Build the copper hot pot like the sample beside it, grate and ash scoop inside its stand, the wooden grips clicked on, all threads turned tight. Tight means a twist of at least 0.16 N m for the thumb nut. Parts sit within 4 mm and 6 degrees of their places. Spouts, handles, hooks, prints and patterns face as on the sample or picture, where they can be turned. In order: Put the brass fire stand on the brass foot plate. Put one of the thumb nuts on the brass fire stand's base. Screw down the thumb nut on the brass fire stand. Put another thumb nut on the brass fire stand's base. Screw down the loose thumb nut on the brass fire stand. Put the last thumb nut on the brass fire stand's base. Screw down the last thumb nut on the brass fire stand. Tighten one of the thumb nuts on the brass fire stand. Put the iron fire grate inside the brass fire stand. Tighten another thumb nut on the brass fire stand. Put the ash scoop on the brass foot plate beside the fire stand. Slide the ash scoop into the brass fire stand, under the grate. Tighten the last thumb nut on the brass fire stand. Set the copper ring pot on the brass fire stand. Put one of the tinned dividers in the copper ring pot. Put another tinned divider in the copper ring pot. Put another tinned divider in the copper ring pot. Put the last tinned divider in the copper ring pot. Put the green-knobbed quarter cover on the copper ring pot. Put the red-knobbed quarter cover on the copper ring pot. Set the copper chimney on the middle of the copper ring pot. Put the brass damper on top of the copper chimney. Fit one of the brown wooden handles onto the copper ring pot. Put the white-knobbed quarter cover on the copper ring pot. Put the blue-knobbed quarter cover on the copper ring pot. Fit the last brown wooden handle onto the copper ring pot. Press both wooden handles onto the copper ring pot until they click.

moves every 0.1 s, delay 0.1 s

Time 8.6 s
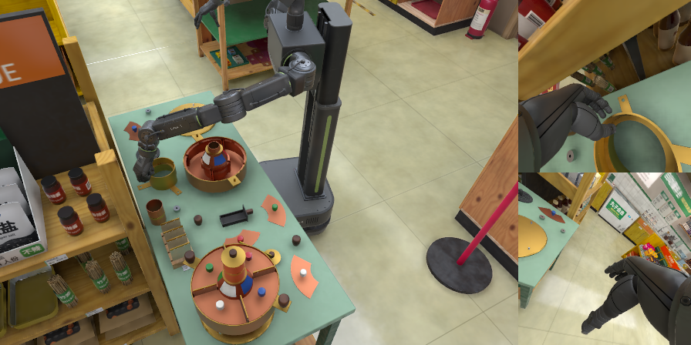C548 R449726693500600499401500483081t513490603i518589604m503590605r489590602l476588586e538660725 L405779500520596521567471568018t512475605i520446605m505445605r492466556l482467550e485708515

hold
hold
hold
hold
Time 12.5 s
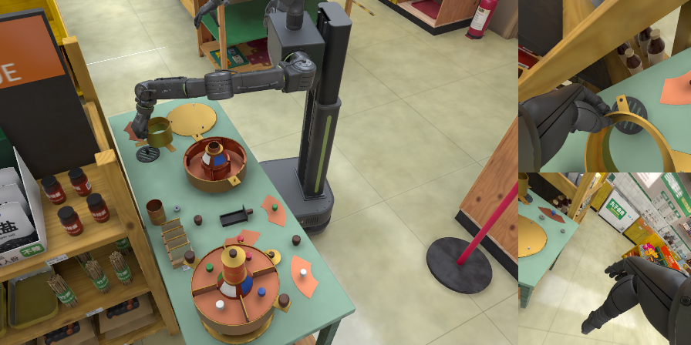C548 R448726693500600499401500483081t513490603i518589604m503590605r489590602l476588586e538660725 L397766552521596519570472566000t512464604i519455605m505454605r492465547l482465543e475697537

L528500569501502499500
L534501566501503499500
L538502562
L539503556e497489517
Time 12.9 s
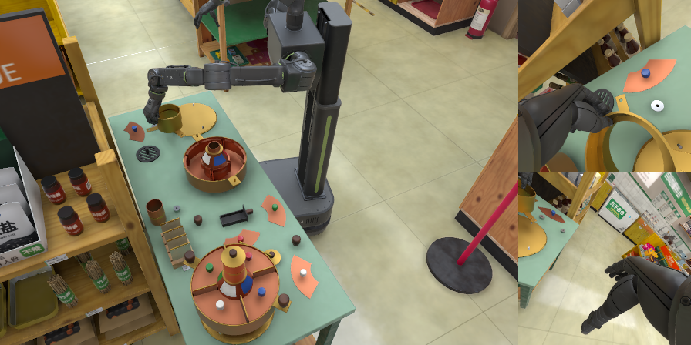C548 R448726693500600499401500483081t513490603i518589604m503590605r489590602l476588586e538660725 L404767572520596518571473564000t512464604i519455605m505454605r492465547l482465543e474694541

L538505549502502499500e498491515
L534506539t507460471m498523484r499499500e497495514
L529507531e498498511
L522507520
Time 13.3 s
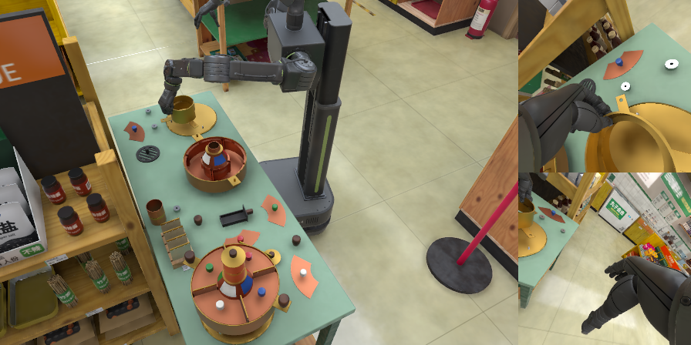C548 R448726693500600499401500483081t513490603i518589604m503590605r489590602l476588586e538660725 L416769589521596518573473563000t512464604i519455605m505454605r492464547l482465543e474690545

L515507513
L509505506
hold
L502499500501500498500
